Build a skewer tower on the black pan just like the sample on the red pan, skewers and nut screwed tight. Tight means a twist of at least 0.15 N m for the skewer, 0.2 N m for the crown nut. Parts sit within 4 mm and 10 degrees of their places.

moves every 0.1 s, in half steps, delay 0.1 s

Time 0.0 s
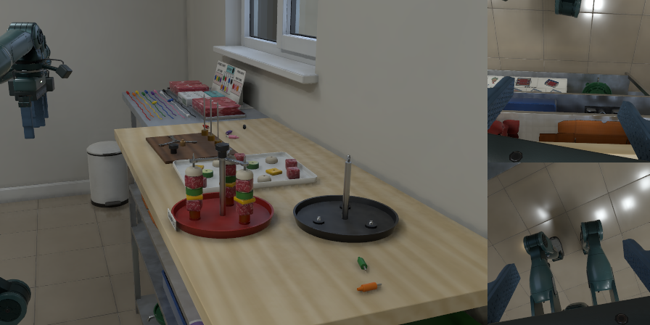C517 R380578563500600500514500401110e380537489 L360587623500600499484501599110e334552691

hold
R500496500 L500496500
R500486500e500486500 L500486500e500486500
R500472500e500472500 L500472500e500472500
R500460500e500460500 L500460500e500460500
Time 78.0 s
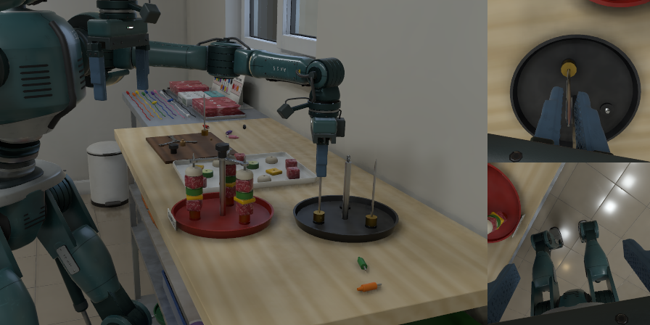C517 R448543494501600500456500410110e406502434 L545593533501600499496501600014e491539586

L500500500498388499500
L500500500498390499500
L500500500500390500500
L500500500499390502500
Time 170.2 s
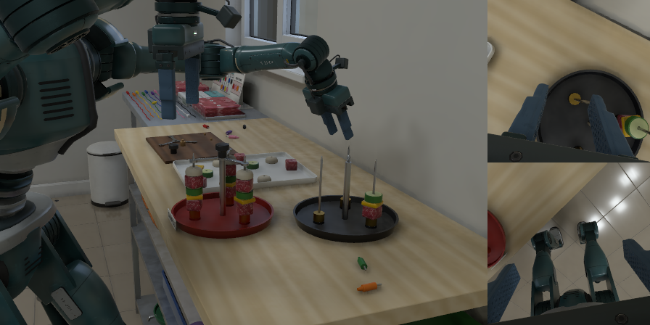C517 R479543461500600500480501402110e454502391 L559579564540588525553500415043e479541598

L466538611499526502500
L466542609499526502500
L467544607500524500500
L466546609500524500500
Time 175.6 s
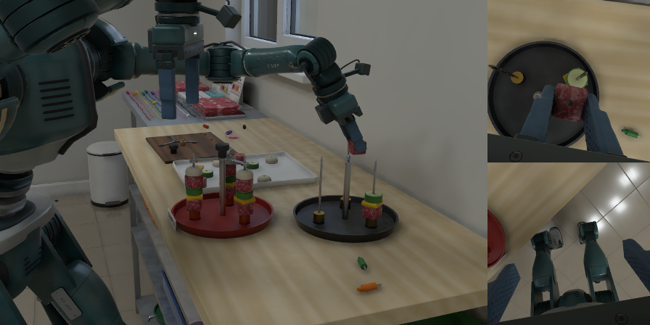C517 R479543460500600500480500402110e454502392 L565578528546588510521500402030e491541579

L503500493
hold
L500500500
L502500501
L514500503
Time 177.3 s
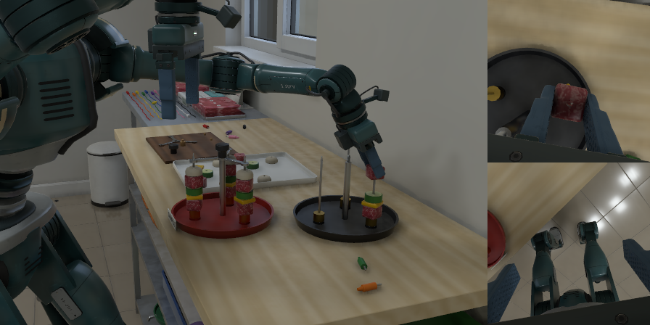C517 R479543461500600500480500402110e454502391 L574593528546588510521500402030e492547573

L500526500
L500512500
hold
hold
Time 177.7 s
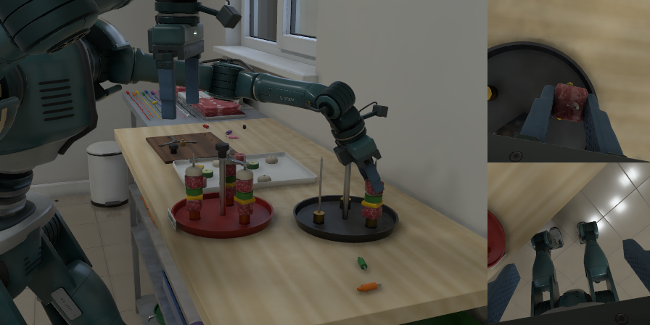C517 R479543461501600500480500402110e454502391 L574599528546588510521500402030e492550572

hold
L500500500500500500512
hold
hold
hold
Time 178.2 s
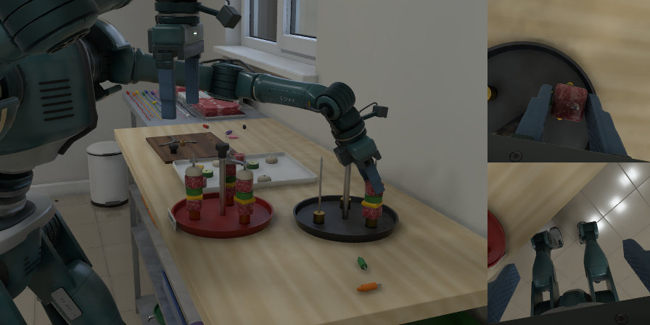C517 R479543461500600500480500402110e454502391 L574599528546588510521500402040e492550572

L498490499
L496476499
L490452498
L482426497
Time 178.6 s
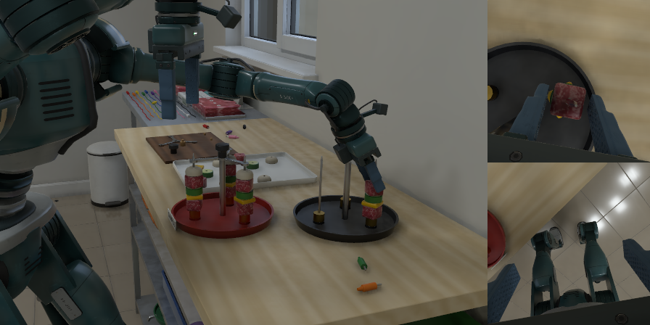C517 R479543461500600500480500402110e454502391 L574597528546588510521500402042e492549573

L472414513
L462426543
L457456578500502500508
L455490605
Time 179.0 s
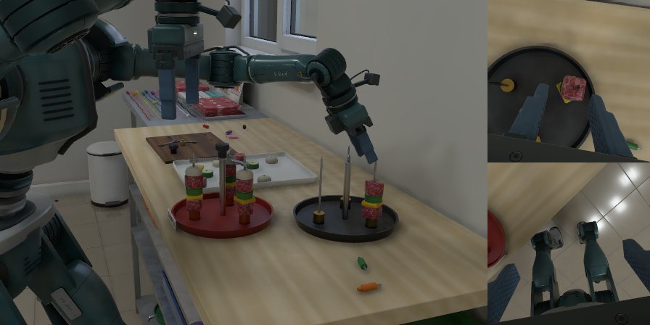C517 R479543460500600500480501402110e454502391 L568581532546588510521500402042e490543580

L456514620
L455524622501502503500
L456526620
L456528618
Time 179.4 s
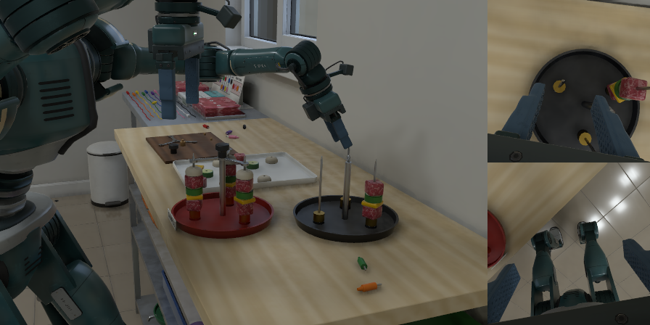C517 R479543461500600500481500402110e454502391 L559581556547588509519500402050e477543600

L456528618499502502500
L456530618
L456530618
L456530618500502500500
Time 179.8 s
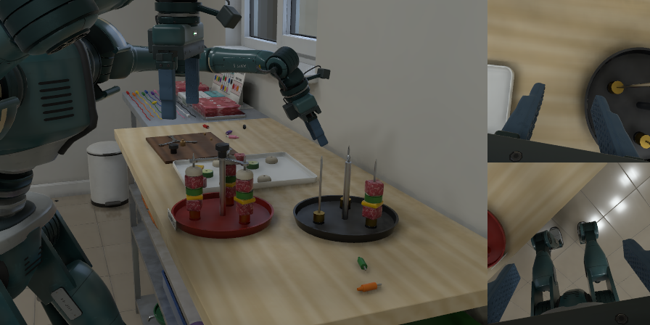C517 R479543461500600500480501402110e454502391 L548588584546588509518500402050e455540617

L456530618
L456530618
L457530616500502500500
L457530616
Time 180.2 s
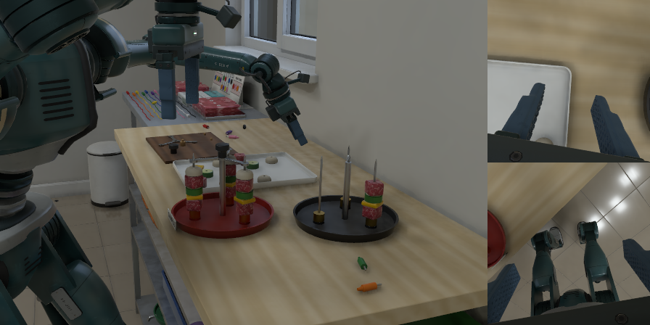C517 R479543461500600500480501402110e454502391 L540594607546588508517500401050e443536622

L458534615
L459536611499502502500
L460538603
L465538590
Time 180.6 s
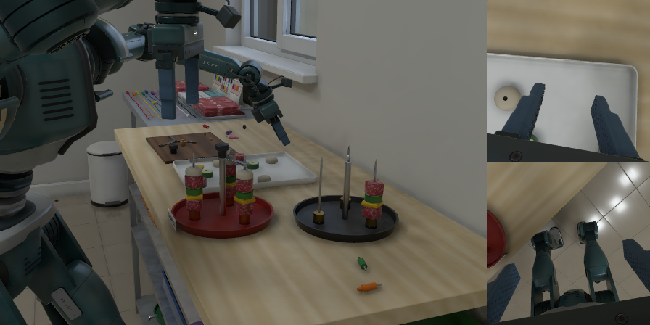C517 R479543461501600500480501402110e454502391 L531601631546588507516500401050e434532625

L475536570
L484532547
L491522524
hold
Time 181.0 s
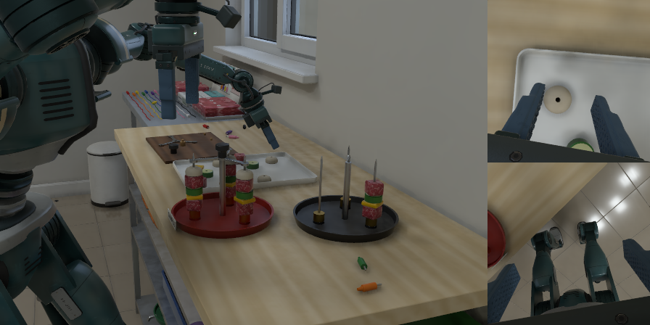C517 R479543461501600500480500402110e454502391 L526609647546588507515500401050e433532625

hold
hold
L500500500
L500502500
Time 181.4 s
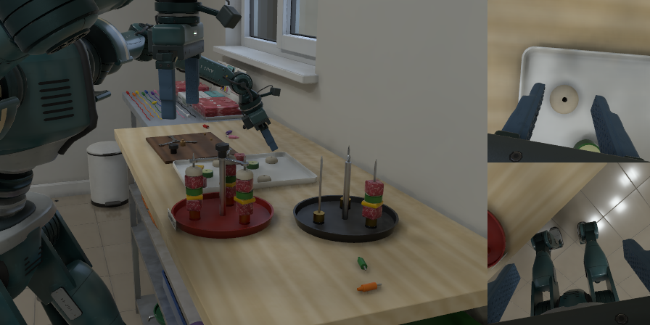C517 R479543461500600500480500402110e454502391 L525610648546588507515500401050e433532625

L500514500501502498500
L502526501
L500538500500500500500
L500544500
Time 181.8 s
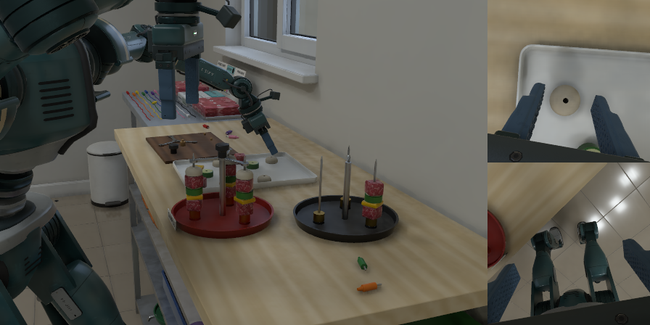C517 R479543461501600500481500402110e454502391 L525614648547588507515500401050e434533625

L500538500
L499526502
L500512500
hold
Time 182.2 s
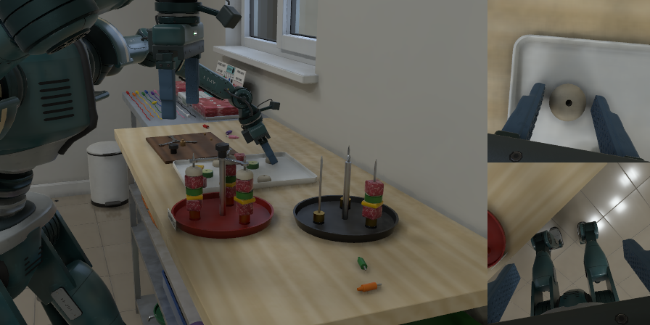C517 R479543461501600500481500402110e454502391 L525621648547588507515500401050e437535624

hold
L500500500500500500483
hold
hold
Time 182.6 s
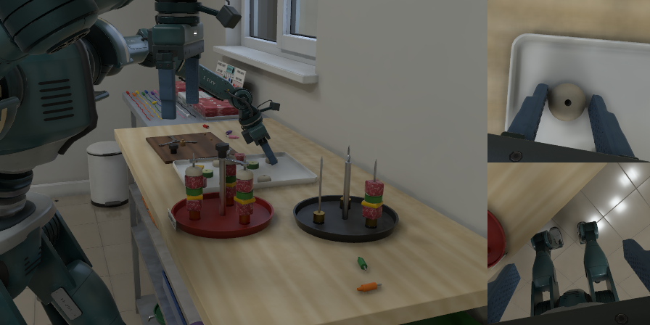C517 R479543461500600500480500402110e454502391 L525621648547588507515500401040e437536624

hold
hold
hold
L500484500
L500468500
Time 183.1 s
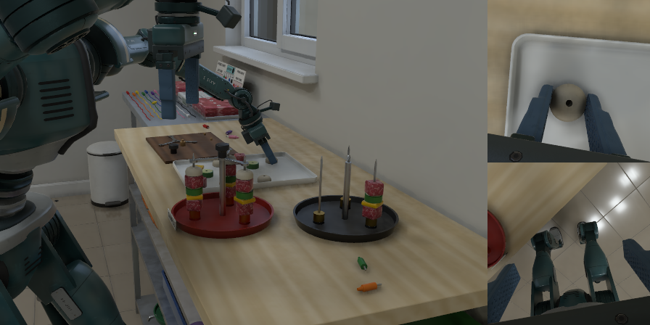C517 R479543461500600500480500402110e454502391 L525621648547588507515500401034e437536624

L502450494
L507440481
L519442450
L530452417500498500500
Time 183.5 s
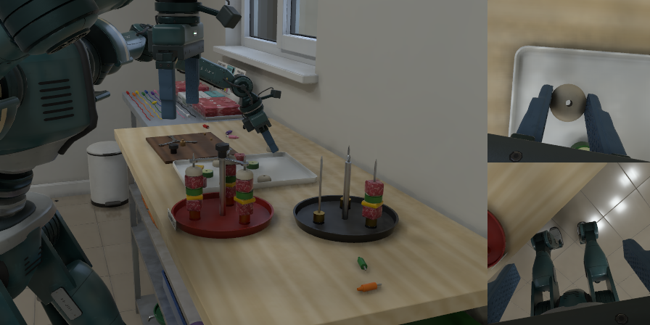C517 R479543461500600500480500402110e454502391 L526610645547588507515500401034e434532625

L538458395
L541460389500498500500
L541460387
L541458387500498500500
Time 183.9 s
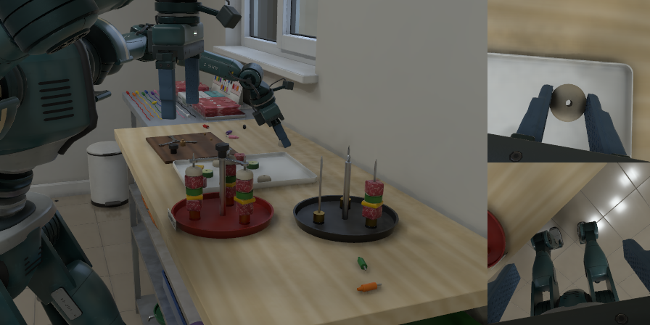C517 R479543461500600500480500402110e454502392 L534601623547588508516500401034e435533624

L542458385
L542460385500498500500
L542460385
L541458387500498500500e575522467
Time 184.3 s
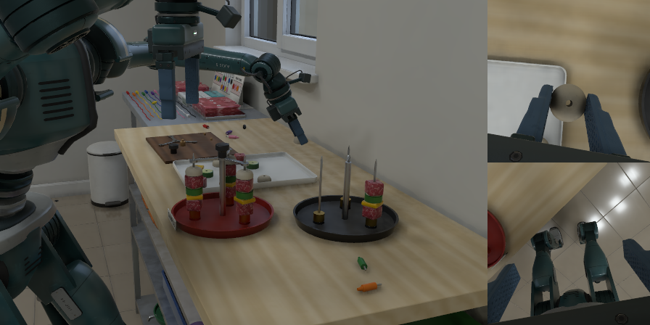C517 R479543461501600500480500402110e454502392 L544591595546588509518500402034e449540620

L542460385
L542462385500498500500
L543470384
L543472384498498499500
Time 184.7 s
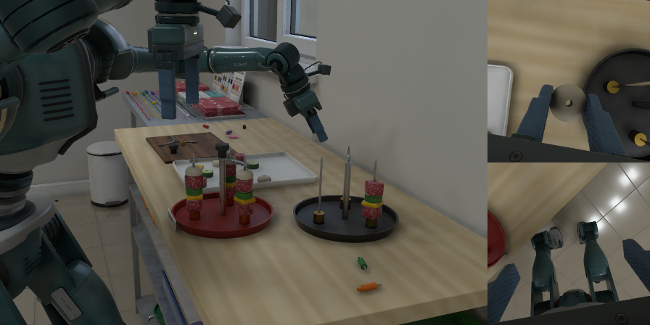C517 R479543461501600500480500402110e454502392 L552583574546588509519500402034e463543613

L542476381
L541482383501498498500
L541492389
L537498399
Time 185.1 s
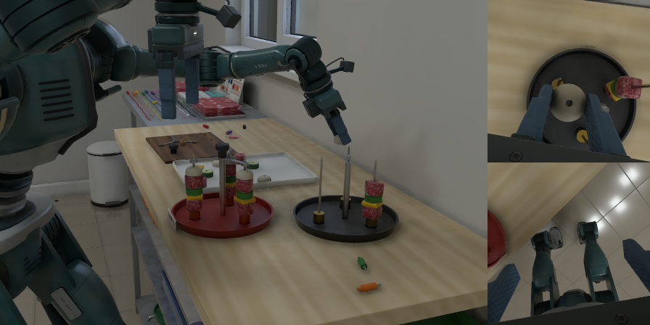C517 R479543461501600500480500402110e454502392 L561579548546588510520500402034e480546596

L527500425498500499500
L516502453
L508502479
hold
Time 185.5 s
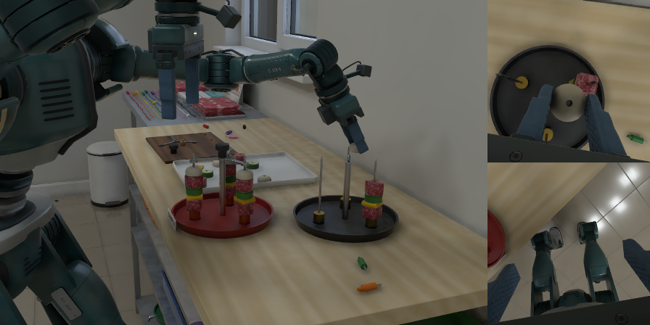C517 R479543461501600500481500402110e454502392 L566579534546588509520500402034e489546582

L500500500
hold
L501500498
L512500492
L525500484
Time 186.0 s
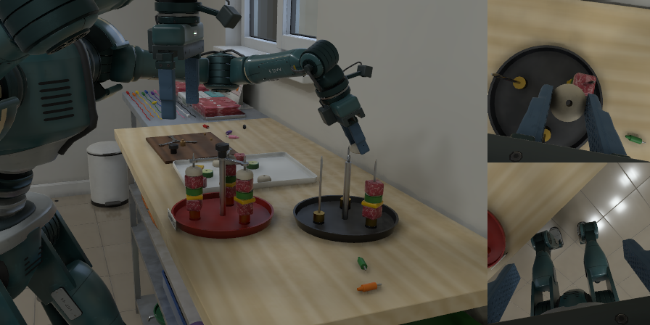C517 R479543461500600500481500402110e454502391 L566579533546588509520499402034e489546581

L537502478
L540504475
L528512483
L511518494
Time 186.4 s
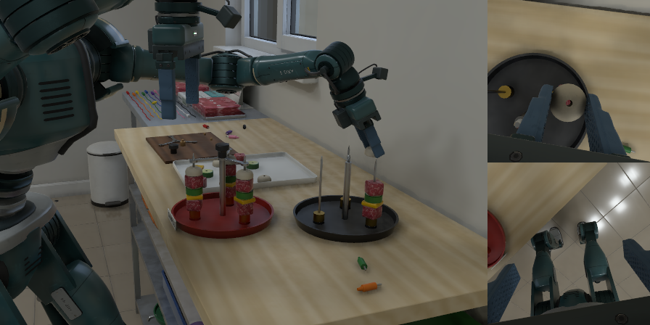C517 R479543460500600500480500402110e454502391 L574580529546588509520499402034e492545574

L501524498
L500528500
L500542500
L500552500
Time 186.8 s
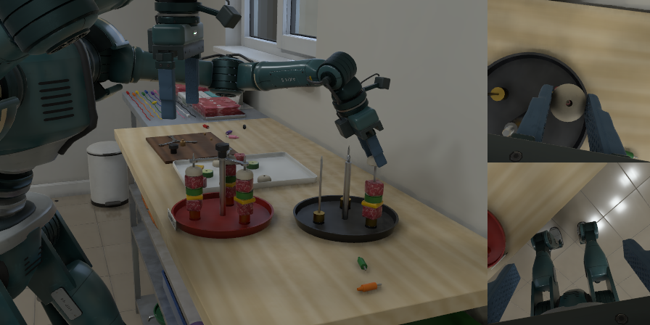C517 R479543461501600500481500402110e454502391 L574585528546588509520499402034e493547572

L500544500
L500528500
L500512500
hold
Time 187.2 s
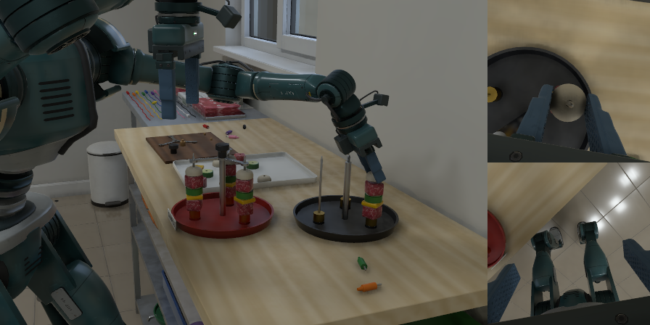C517 R479543461500600500481500402110e454502391 L574594528546588509520499402034e492551572

hold
hold
L500500500500500500513
hold
hold
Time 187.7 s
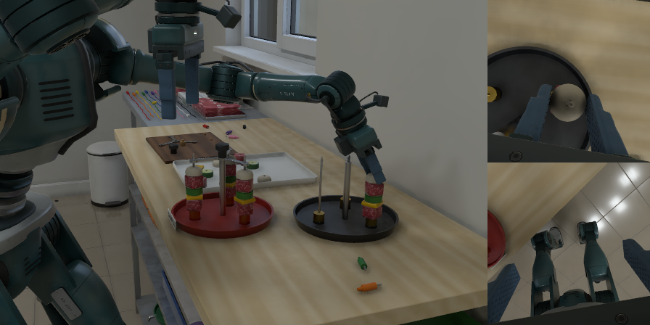C517 R479543461500600500480500402110e454502391 L574594528546588509520499402041e492551572

hold
L498492499
L494476500
L488448498
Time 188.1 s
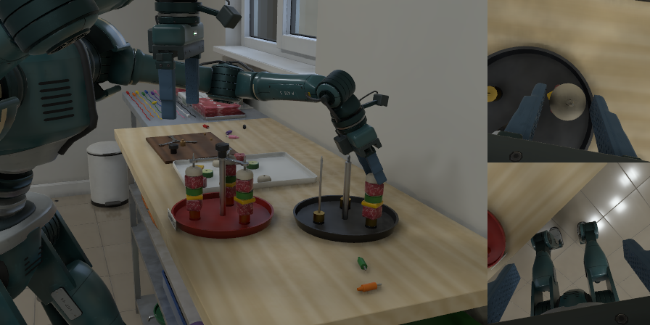C517 R479543461500600500480500402110e454502391 L574592528546588509520499402047e492550573

L479422494
L477418493
L482438497
L489466500
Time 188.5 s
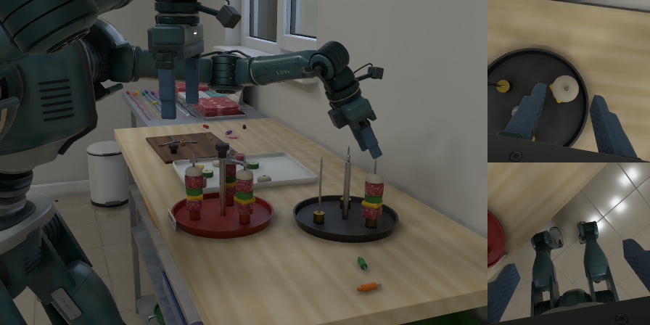C517 R479543461501600500480500402110e454502391 L569576527547588509520499402047e492545575

L496486500
hold
L501500498
hold
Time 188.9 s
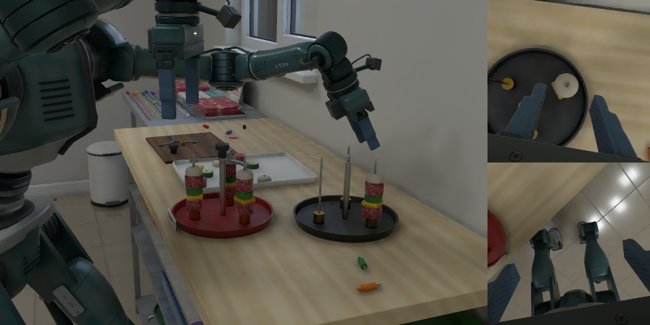C517 R479543461500600500480500402110e454502391 L569575527546588509520499402047e492544575

B499502504
B497508516
B493517531
B490524545
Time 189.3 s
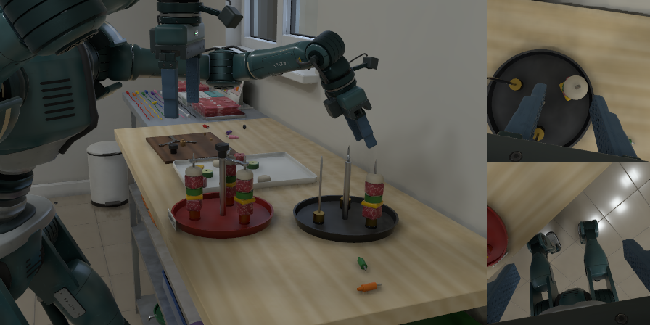C517 R480543465500600501483501401110e455502394 L567574534546588511523500403047e491544578

B487528555
B487529558
B488528554
B490523545
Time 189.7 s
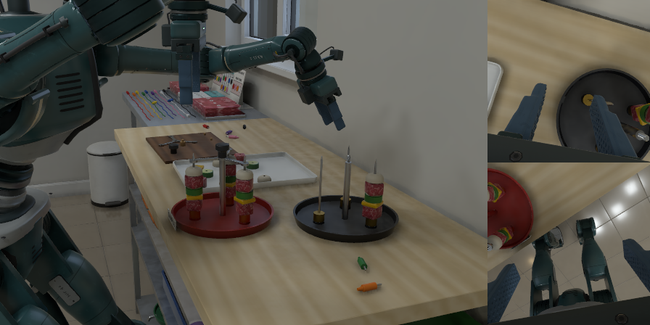C517 R480543492500600500500500400110e467502416 L555575574544588518539499408047e474544603

B493516531
B497507515
hold
hold
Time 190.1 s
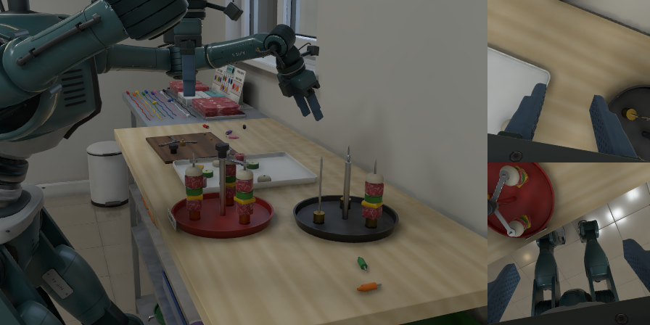C517 R478543505500600500507500400110e472502431 L547575593543588521546499411047e461544618

hold
hold
hold
hold
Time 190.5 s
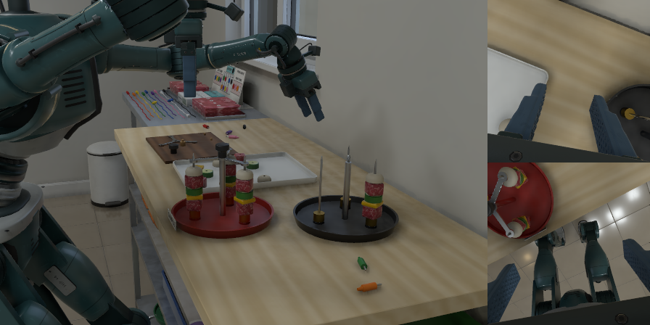C517 R478543504500600500507500400110e472502430 L548575592542588521546499411047e461544617

L494502500500506500496
L485506499500514500500
L471514497500528500500
L459520495500540500500
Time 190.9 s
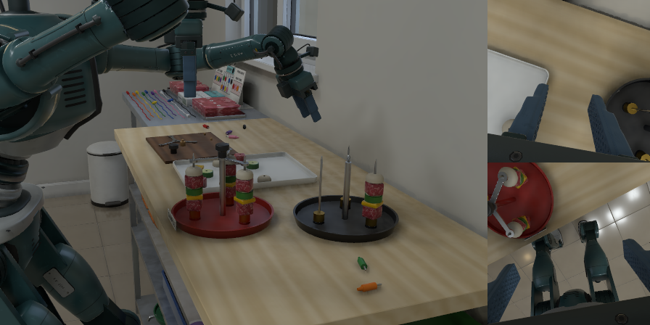C517 R478543504500600500507500400110e472502431 L545575592544588518539499408043e460544619

L446524496500552500500
L438530495499562502500
L432532493499566502500
L430530492499566502500
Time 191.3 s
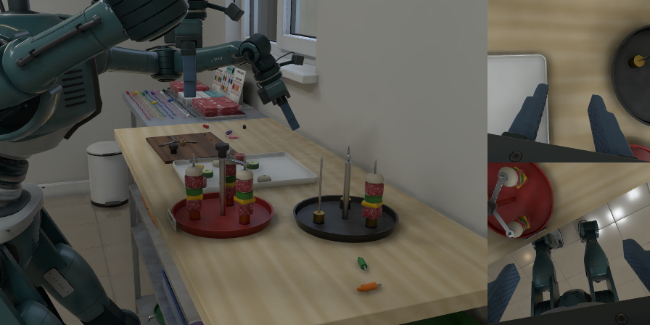C517 R478543504500600501507500400110e472502431 L534581591547588500499500400043e448548631

L430530492499566502500
L429532494499568502500
L427532493499568502500
L427530495499566502500
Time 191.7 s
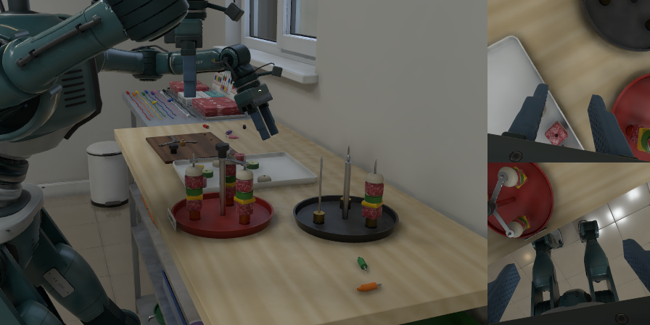C517 R478543504500600501507501400110e472502431 L518588589541588478452500412043e434549640

L427530495500566500500
L425530495500568500500
L424530496499568502500
L425530499499566502500
